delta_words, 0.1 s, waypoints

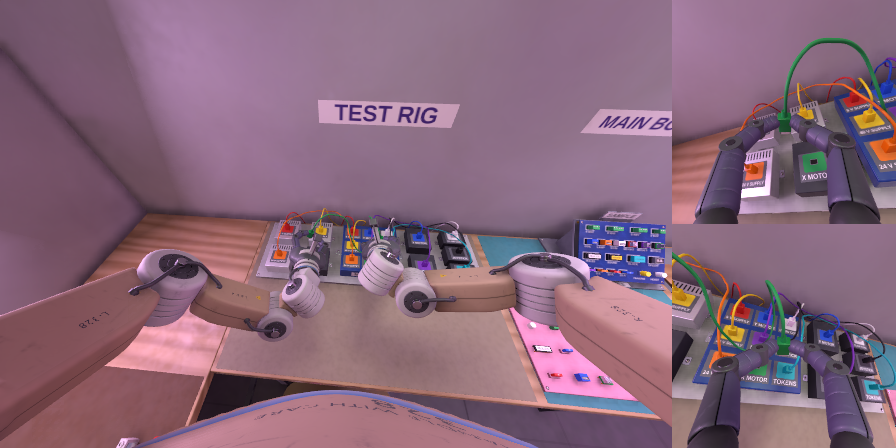R 131 519 400, 20 59 78, 96 -29 -3, 9, tips 0 -14 145, 0 12 146. L -76 517 417, -4 32 94, 94 33 -7, 9, tips 0 14 146, 0 -12 146. Base. Head 0 48. Camera 1490, 0 75 67, 100 0 0

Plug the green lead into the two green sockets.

R left 16 down 43 near 6 tipaway 7 cw 2 tipleft 9 close 9t500526486i500463475 L right 7 down 42 near 9 tipright 7 close 9t500477489i500533479 B500501500 E501500
